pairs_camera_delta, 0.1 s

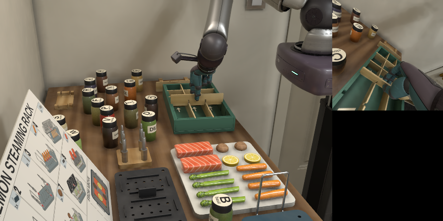R 102 -50 1214, -1 88 47, -12 -47 88, 0, tips 15 38 124, 24 52 125, 6 52 125, -10 43 56, -22 42 51. Base. Camera 1408, 1 -90 -43

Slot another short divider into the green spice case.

position x=+0 y=+10 z=+5 grip=+1 thumb thumb_x=+1 thumb_y=+11 thumb_z=-4 index index_x=-2 index_y=-6 index_z=-3 middle middle_x=+0 middle_y=-6 middle_z=-3 ring ring_x=+0 ring_y=+0 ring_z=+0 little little_x=+0 little_y=+0 little_z=+0
